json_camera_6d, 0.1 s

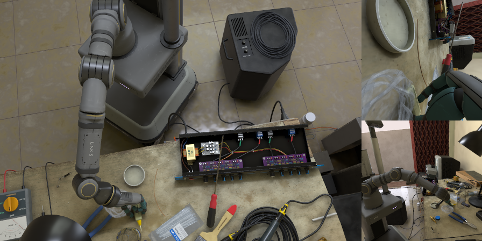R -138 294 1064, 14 78 61, 97 -23 7, 15, tips 12 20 105, 13 58 105, 5 37 63. Camera 1806, 0 -30 -95
{"arm": {"position": [-0.138, 0.294, 1.064], "rotation": [-0.198, -0.587, 0.785, 0.970, -0.232, 0.071], "gripper": 0.015, "thumb": [0.012, 0.020, 0.105], "index": [0.013, 0.058, 0.105], "middle": [0.005, 0.037, 0.063]}}

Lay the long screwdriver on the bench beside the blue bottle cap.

{"arm": {"position": [-0.138, 0.295, 1.067], "rotation": [-0.197, -0.586, 0.786, 0.970, -0.231, 0.071], "gripper": 0.017, "thumb": [0.012, 0.019, 0.105], "index": [0.012, 0.059, 0.106], "middle": [0.005, 0.037, 0.063]}}
